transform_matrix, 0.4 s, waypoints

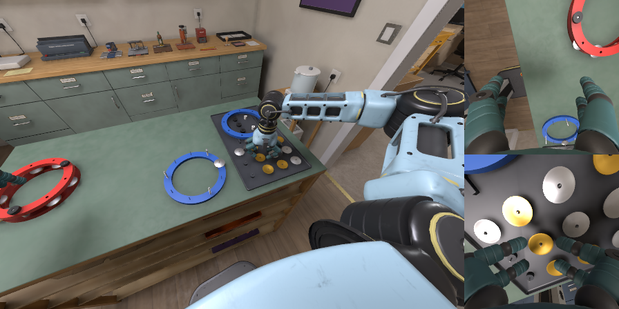R 431 -316 29, 0 0 -100, -57 -82 0, 35, tips 19 -26 110, 19 26 110, -19 26 110, -19 -26 110. L 437 342 199, 0 0 -100, 98 -21 0, 112, tips 19 66 131, 19 -66 131, -19 -66 131, -19 66 131. Base. Head -26 49. Camera 123 -34 497, 59 -29 -76, -44 -90 0
right matrix: 0.821 -0.571 -0.001 0.431 -0.571 -0.821 0.000 -0.316 -0.001 0.001 -1.000 0.029; gripper: 0.035; thumb: 0.019 -0.026 0.110; index: 0.019 0.026 0.110; middle: -0.019 0.026 0.110; ring: -0.019 -0.026 0.110
left matrix: 0.214 0.977 0.000 0.437 0.977 -0.214 0.001 0.342 0.001 0.000 -1.000 0.199; gripper: 0.112; thumb: 0.019 0.066 0.131; index: 0.019 -0.066 0.131; middle: -0.019 -0.066 0.131; ring: -0.019 0.066 0.131
base: 0.000 0.000 0.000
head: -0.460 0.856

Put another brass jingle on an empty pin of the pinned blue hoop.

right matrix: 0.821 -0.571 -0.002 0.431 -0.571 -0.821 -0.001 -0.314 -0.001 0.002 -1.000 0.003
left matrix: 0.214 0.977 0.000 0.437 0.977 -0.214 0.000 0.342 0.000 0.000 -1.000 0.199
